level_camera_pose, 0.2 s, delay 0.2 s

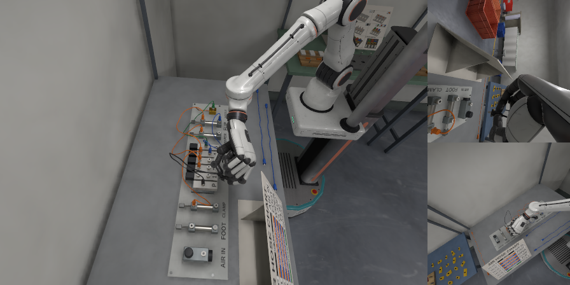R 59 635 322, -57 64 -51, 65 -2 -76, 0, tips 25 50 154, 28 77 156, 9 64 89, -14 61 79, -31 59 72. Base. Camera 903, 5 80 59, 100 -6 0
R515659331443564449565498424000t500500500i500500500m500500500r500500500l500500500 B500500500

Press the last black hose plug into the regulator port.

R507667302439555443566497425000t502516493i501486492r500500499l501500500
